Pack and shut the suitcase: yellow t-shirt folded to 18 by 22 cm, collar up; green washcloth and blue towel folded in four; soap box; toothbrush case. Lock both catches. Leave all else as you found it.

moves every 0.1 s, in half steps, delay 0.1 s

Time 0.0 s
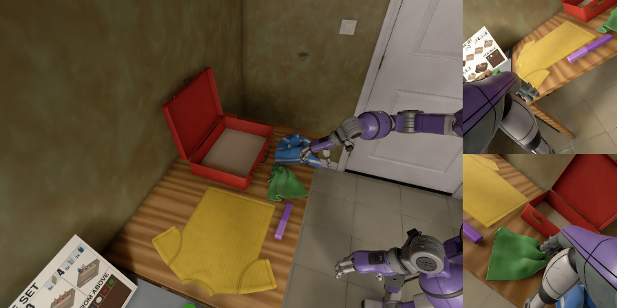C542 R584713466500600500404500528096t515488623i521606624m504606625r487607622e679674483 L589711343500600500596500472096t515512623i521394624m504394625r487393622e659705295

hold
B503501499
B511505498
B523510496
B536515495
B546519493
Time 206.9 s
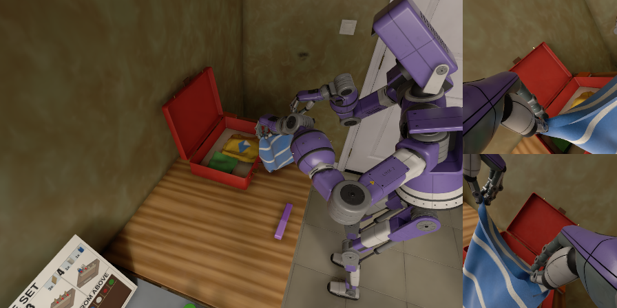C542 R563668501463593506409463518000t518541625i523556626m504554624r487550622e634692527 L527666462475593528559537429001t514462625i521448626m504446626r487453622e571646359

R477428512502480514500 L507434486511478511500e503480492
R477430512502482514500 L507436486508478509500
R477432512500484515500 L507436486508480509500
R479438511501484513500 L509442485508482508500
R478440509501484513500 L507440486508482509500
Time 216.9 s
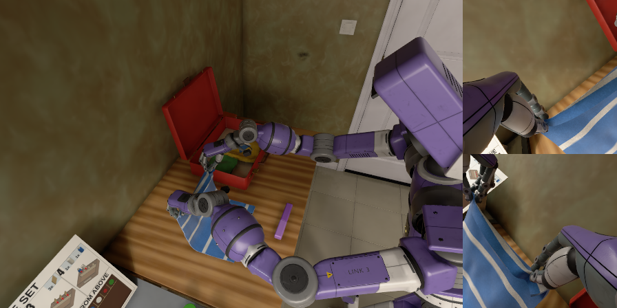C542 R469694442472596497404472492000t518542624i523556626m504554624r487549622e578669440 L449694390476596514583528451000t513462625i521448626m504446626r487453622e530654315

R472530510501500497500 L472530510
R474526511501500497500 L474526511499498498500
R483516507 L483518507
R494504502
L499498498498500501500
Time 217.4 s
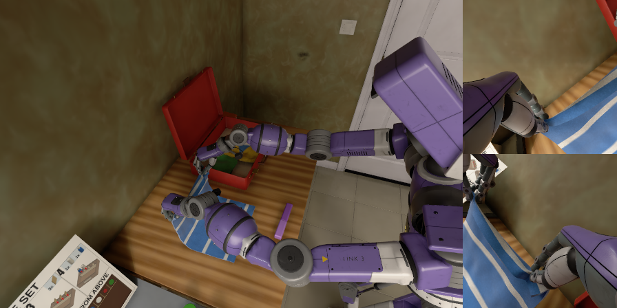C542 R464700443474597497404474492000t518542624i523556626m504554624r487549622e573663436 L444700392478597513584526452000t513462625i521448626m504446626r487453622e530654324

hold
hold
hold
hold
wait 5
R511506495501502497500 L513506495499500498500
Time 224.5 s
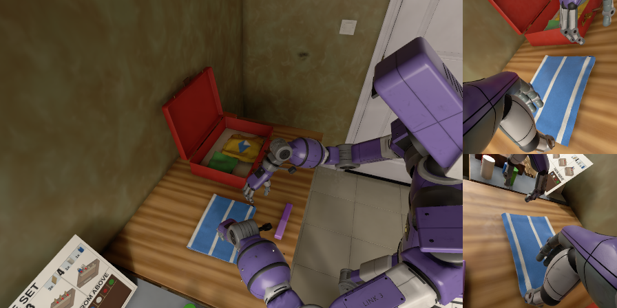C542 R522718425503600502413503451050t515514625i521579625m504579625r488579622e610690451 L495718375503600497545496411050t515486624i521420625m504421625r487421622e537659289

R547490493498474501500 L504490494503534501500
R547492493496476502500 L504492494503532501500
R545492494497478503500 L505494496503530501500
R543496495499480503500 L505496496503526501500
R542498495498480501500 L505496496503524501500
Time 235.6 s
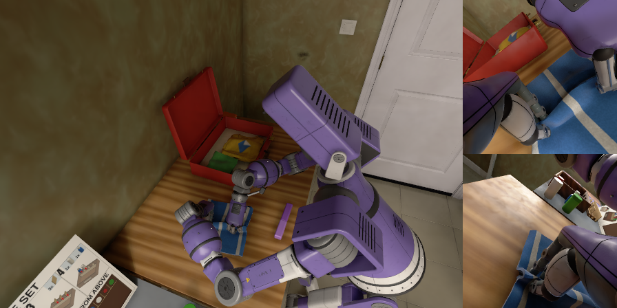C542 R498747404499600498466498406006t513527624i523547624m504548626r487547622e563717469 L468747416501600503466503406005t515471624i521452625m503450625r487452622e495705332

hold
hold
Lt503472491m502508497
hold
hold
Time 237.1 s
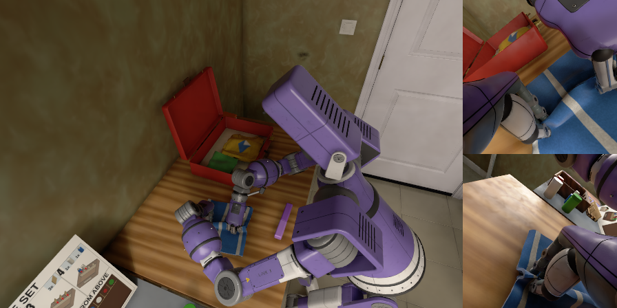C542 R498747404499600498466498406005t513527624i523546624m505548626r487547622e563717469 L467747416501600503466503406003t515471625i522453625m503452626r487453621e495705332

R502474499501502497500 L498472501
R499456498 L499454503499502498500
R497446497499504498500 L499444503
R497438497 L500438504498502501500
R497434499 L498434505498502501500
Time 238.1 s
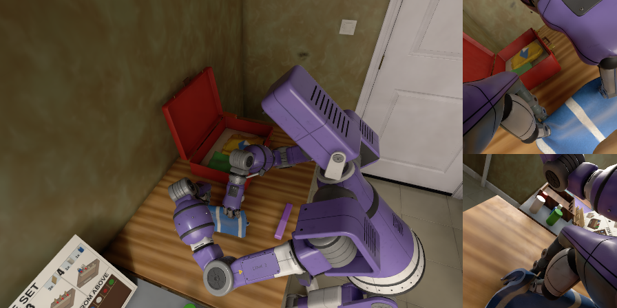C542 R496716404500600499463499407004t513528624i523546624m505549626r487547622e548707470 L466716419501600501463501407002t515470625i522453625m502452626r487453621e487693337

R487424505 L490424513
R486426508 L489426515t502472490
R488432507501502497500 L488432514
R488438507 L490438513
R488444507e472456505 L490444513
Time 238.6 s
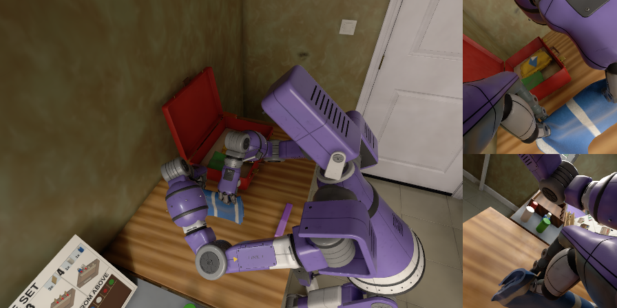C542 R493698406501600500462500407004t513528624i523546624m505549626r487547622e537697470 L464697422500600500463500407002t515469625i522453625m502452626r487453621e482682344

R488448507e477450516 L490450513
R490456508 L491456510498502501500
R493474505 L494474507
hold
R500500500
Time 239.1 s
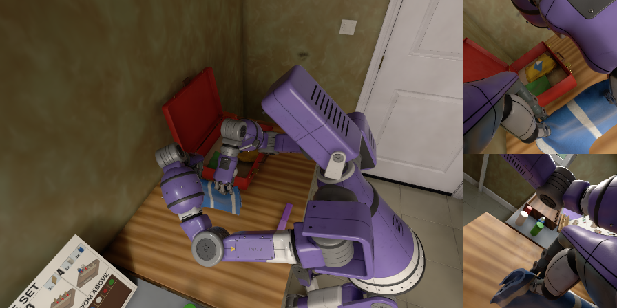C542 R491689407501600500462500407004t513528624i523546624m505549626r487547622e533689472 L462688424500600499462500408002t515469625i522453625m502452626r487453621e480676348

hold
hold
hold
hold
hold
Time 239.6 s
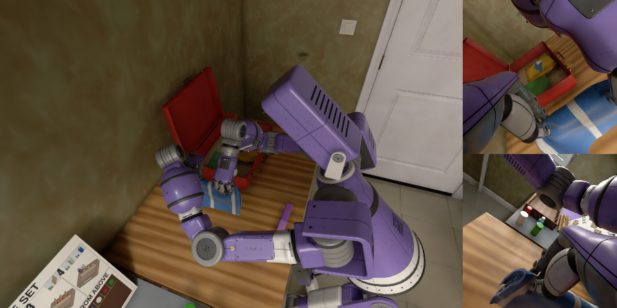C542 R491689407501600500462500407004t513528624i523546624m505549626r487547622e533689472 L462688424500600500462500408002t515469625i522453625m502452626r487453621e480676348

hold
hold
hold
hold
hold
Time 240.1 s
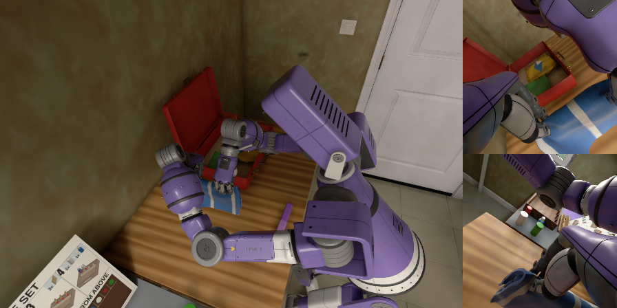C542 R491689407501600500462500407004t513528624i523546624m505549626r487547622e533689472 L462689424500600500462500408002t515469625i522453625m502452626r487453621e480676348

hold
hold
hold
hold
hold
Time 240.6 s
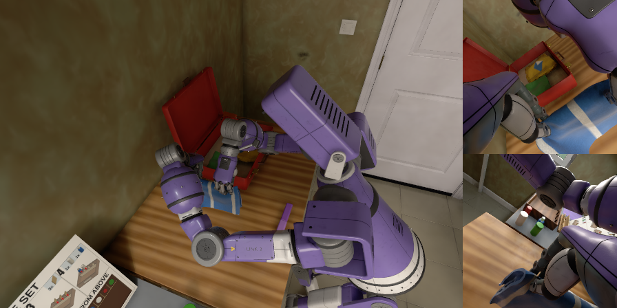C542 R491689407501600500462500407004t513528624i523546624m505549626r487547622e533689472 L462689424500600500462500408002t515469625i522453625m502452626r487453621e480676348

hold
hold
hold
hold
hold
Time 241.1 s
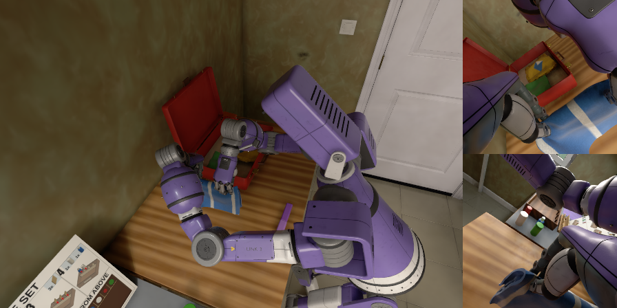C542 R491689407501600500462500407004t513528624i523546624m505549626r487547622e533689472 L462689424500600500462500408002t515469625i522453625m502452626r487453621e480676348

hold
hold
hold
hold
hold
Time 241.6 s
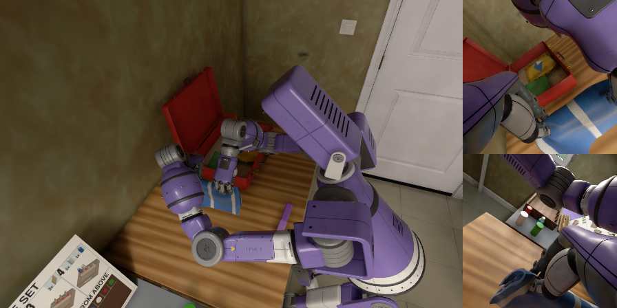C542 R491689407501600500462500407004t513528624i523546624m505549626r487547622e533689472 L462689424500600500462500408002t515469625i522453625m502452626r487453621e480676348

hold
hold
hold
hold
B500498500
B500495500
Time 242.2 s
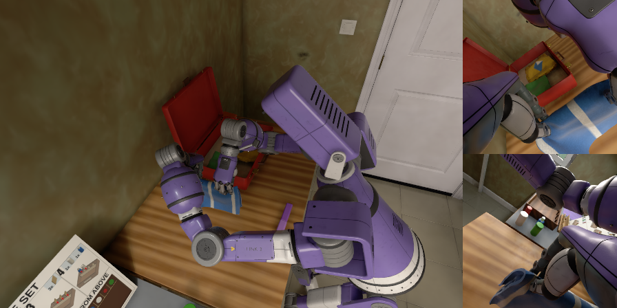C542 R491689407501600500462500407004t513528624i523546624m505549626r487547622e534689472 L462689424500600500462500408002t515469625i522453625m502452626r487453621e480676348

B500491500
B500488500
B500484500
B500481500
B500478500
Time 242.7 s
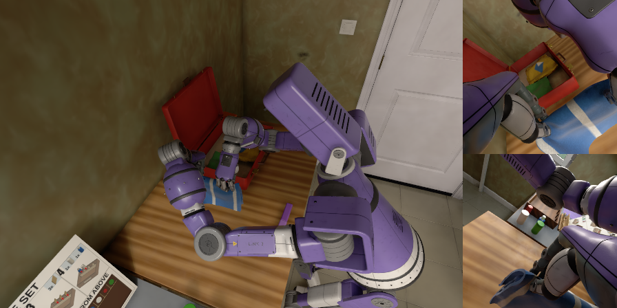C542 R493689413501600500462500407004t513528624i523546624m505549626r487547622e536689479 L464689430500600500462500408002t515469625i522453625m502452626r487453621e483676354

B501475500
B501473500
B501470500
B500468500
B500465500
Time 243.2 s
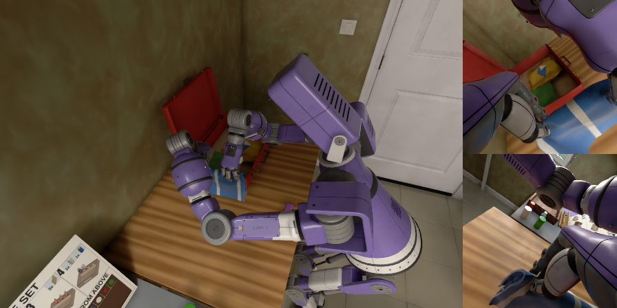C542 R498689427501600500462500407004t513528624i523546624m505549626r487547622e540689492 L469689444500600500462500408002t515469625i522453625m502452626r487453621e487676368

B500463500
B501462500
B501461499
B501460499
B500459500
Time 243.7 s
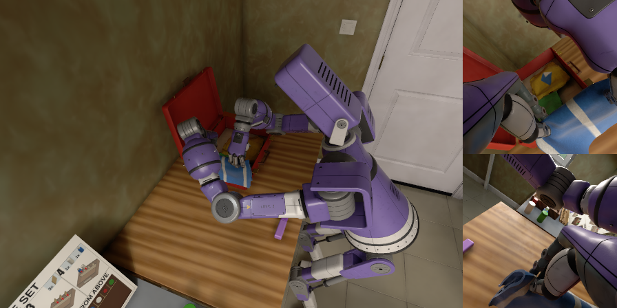C542 R504689444501600500462500408004t513528624i523546624m505549626r487547622e547689511 L475689461500600500462500408002t515469625i522453625m502452626r487453621e494676387

B500458500
B501458500
B501459500
B501459500
B500459500
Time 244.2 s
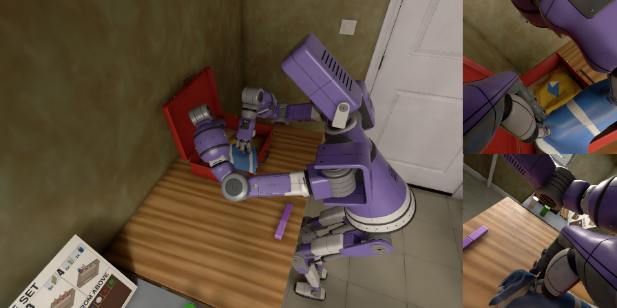C542 R512689466501600500462500408004t513528624i523546624m505549626r487547622e554689531 L483689483500600500462500408002t515469625i522453625m502452626r487453621e501676407

B500461500
B501462500
B501464500
B501465500
B500467500
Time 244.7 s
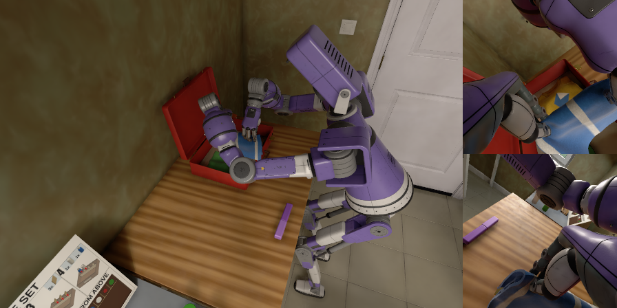C542 R518689483501600500462500408004t513528624i523546624m505549626r487547622e561689549 L489689500500600500462500408002t515469625i522453625m502452626r487453621e508676425

B500470500
B500472500
B501476499
B501478499
B500481500
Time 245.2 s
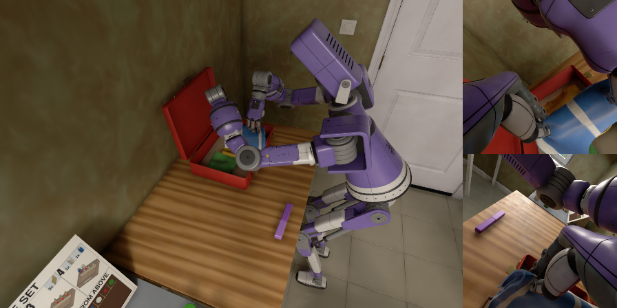C542 R523689497501600499462500408004t513528624i523546624m505549626r487547622e566689562 L494689514500600499462500408002t515469625i522453625m502452626r487453621e512676438

B500484501
B500488500
B500491500
B500494500
hold
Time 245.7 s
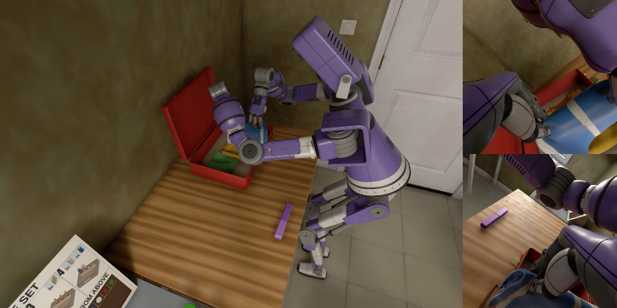C542 R525689503501600499462500408004t513528624i523546624m505549626r487547622e568689568 L496689520500600500462500408002t515469625i522453625m502452626r487453621e514676444

hold
hold
hold
hold
hold
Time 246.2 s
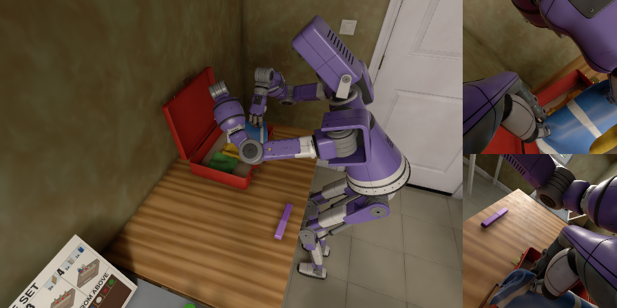C542 R525689504501600500462500408004t513528624i523546624m505549626r487547622e568689568 L496689520500600500462500408002t515469625i522453625m502452626r487453621e514676444

hold
hold
hold
hold
hold
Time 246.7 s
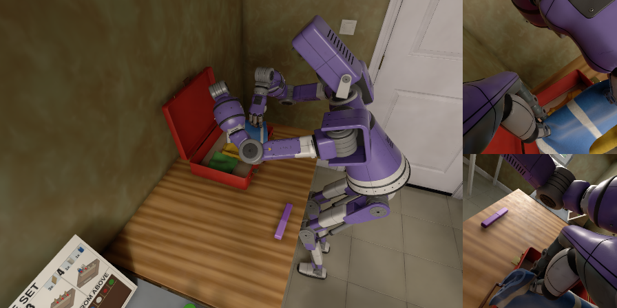C542 R525689504501600500462500408004t513528624i523546624m505549626r487547622e568689568 L496689521500600500462500408002t515469625i522453625m502452626r487453621e514676444

hold
hold
hold
hold
hold
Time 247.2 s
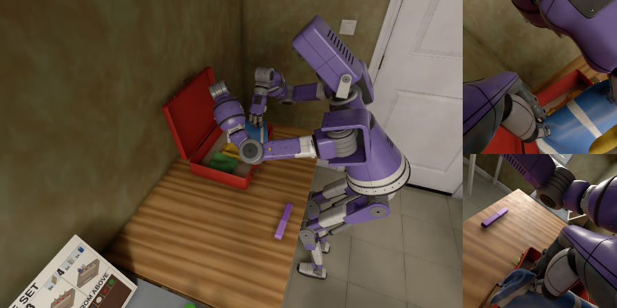C542 R525689504501600500462500408004t513528624i523546624m505549626r487547622e568689568 L496689521500600500462500408002t515469625i522453625m502452626r487453621e514676444

hold
hold
hold
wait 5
R499500498 L499500498
R498500496 L498500496 B500498500
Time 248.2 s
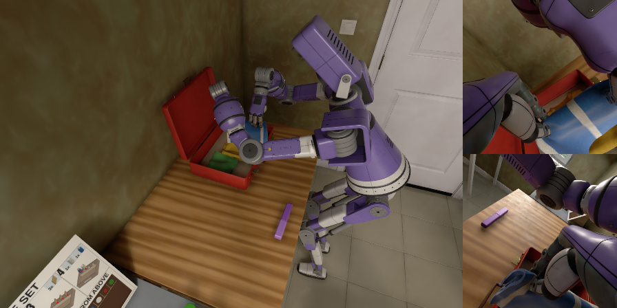C542 R525689504501600500462500408004t514528624i523546624m505548626r487547622e568689568 L496689520500600500462500408002t515469625i522453625m502452626r487453621e514676444

R497500493 L497500493 B500497500
R496500491 L497500493 B500495500
R495500489 L495500489 B500494500
R495500487 L494500485 B500492500
R494500485 L494500485 B500491500
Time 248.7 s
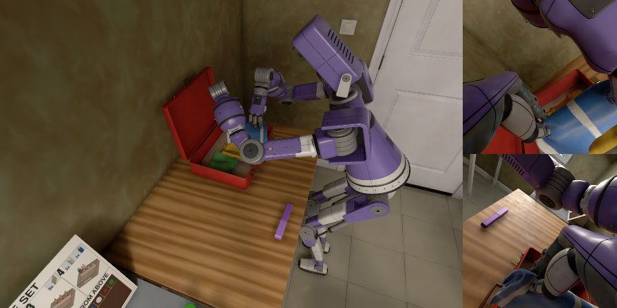C542 R525689503501600500462500408004t514528624i523546624m505548626r487547622e567689569 L496689520500600500462500408002t515469625i522453625m502452626r487453621e515676445

R493498483 L493500483 B499491500
R492498482 L492500482 B499491500
R493500479 L493498479 B500490500
R493502479 L491500480 B500489500
R492500482 L490502482 B500489500
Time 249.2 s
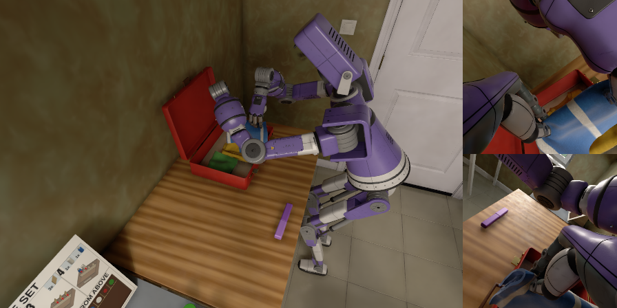C542 R525689503501600500462500408004t514528624i523546624m505548626r487547622e566688570 L496689520500600500462500408002t515469625i522453625m502452626r487453621e517676446

R492500482 L492500482 B499489500
R493498479 L493498479 B500489500
R492500482 L491500480 B500490500
R491500484 L490500482 B500490500
R493500483 L492500486 B499491500
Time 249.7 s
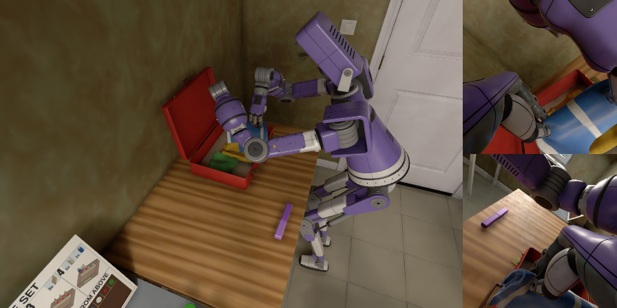C542 R525689504501600500462500408004t514528624i523546624m505548626r487547622e566687572 L496689521500600500462500408002t515469625i522453625m502452626r487453621e519677448

R496498484 L496500484 B500492500
R496500486 L496500486 B500494500
R496502491 L495500489 B500495500
R497502493 L495500493 B500496500
R498500494
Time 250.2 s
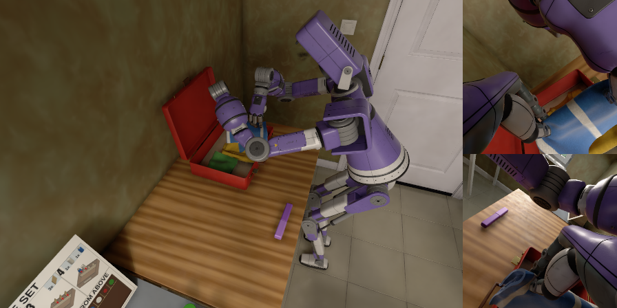C542 R525689504501600500462500408004t514528624i523546624m505548626r487547622e566687573 L496689520500600500462500408002t515469625i522453625m502452626r487453621e520677449

B500499500
L499500498
hold
hold
hold
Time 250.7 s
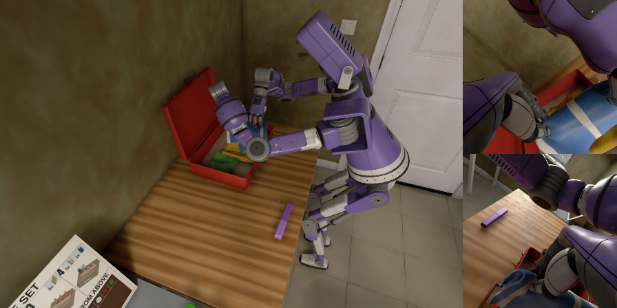C542 R525689503501600500462500408004t514528624i523546624m505548626r487547622e565687572 L496689520500600500462500408002t515469625i522453625m502452626r487453621e520677449

hold
hold
hold
hold
hold
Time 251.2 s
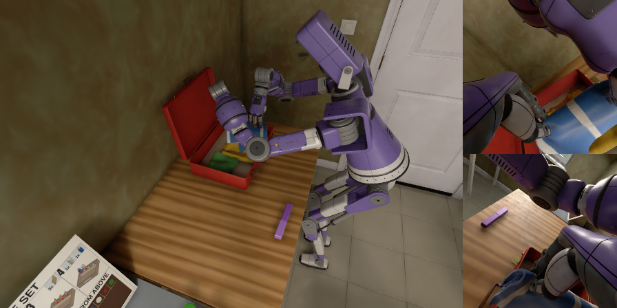C542 R525689503501600500462500408004t514528624i523546624m505548626r487547622e565687573 L496689520500600500462500408002t515469625i522453625m502452626r487453621e520677449

hold
hold
hold
hold
hold
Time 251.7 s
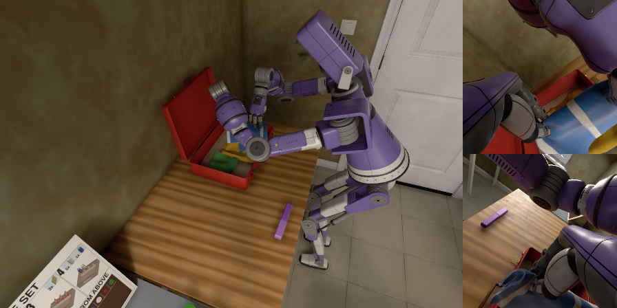C542 R525689504501600500462500408004t514528624i523546624m505548626r487547622e565687573 L496689520500600500462500408002t515469625i522453625m502452626r487453621e520677449

hold
hold
hold
hold
hold
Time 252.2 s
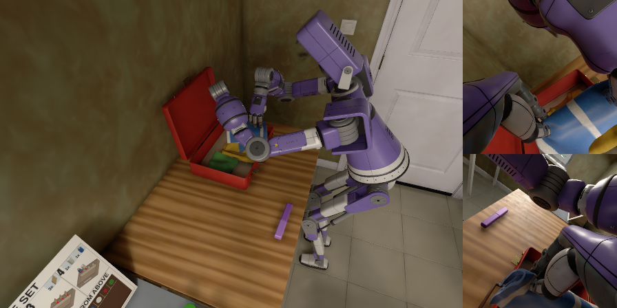C542 R525689504501600500462500408004t514528624i523546624m505548626r487547622e565687573 L496689520500600500462500408002t515469625i522453625m502452626r487453621e520677449

R486506502494500502500e505498513 L486506502494500502500
R469514504489500505500e511498521 L470514506489500505500
R460520508486500508500e516510517 L460520508483500507500
R458524509482500510500e519524509 L460522508482500508500
R468528507481500510500 L470528506480500509500
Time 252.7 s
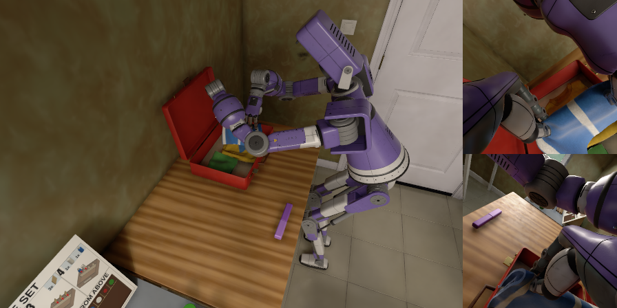C542 R518692504496599490462489408004t514528624i523547624m505549626r487547622e568689576 L489692521496599489462489408002t515470625i522453625m502452626r487453621e519672454

R477532508479502511500 L478532505479500511500
R488536507476502510500 L489538505477500512500
R497538503476500510500 L496538506477500512500
R501540502478500509500 L500538504478500509500
R503538503480500509500 L502536504482500508500
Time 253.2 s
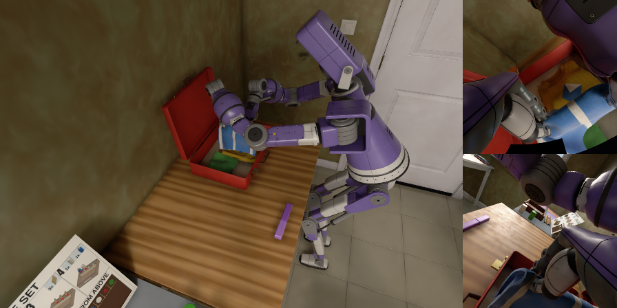C542 R514702505487594469464466413004t514529624i523547625m505549627r487547622e578701577 L486702522487594468464466413002t515470625i522453624m502452626r487453621e520671461

R501534502482500508500 L503534503483500507500
R501530502485500506500 L503530501485500506500
R500520500 L501518502
R500508500496500502500
R500500500
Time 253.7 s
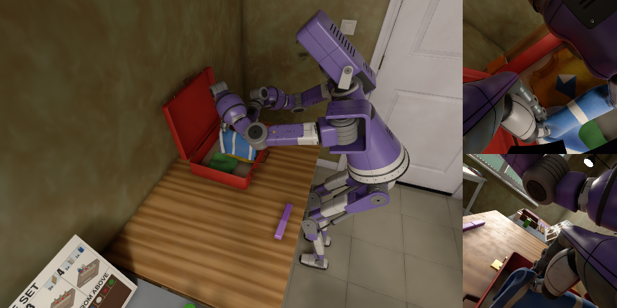C542 R514707505484591461465458416004t514530624i523547625m505550627r487547622e585707577 L486707522484591461465458416002t515470625i522454624m502452625r487453621e520672463

hold
hold
hold
hold
hold
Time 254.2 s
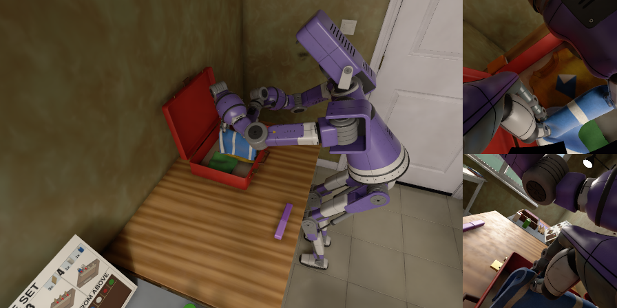C542 R514707505484591461465458416004t514530624i523547625m505550627r487547622e585708577 L486707522484591461465458416002t515470625i522454624m502452625r487453621e520672463

hold
hold
R495500483 L493500483
R488502466 L486502467498500501500
R484504457 L482504458
R483504459 L483504459
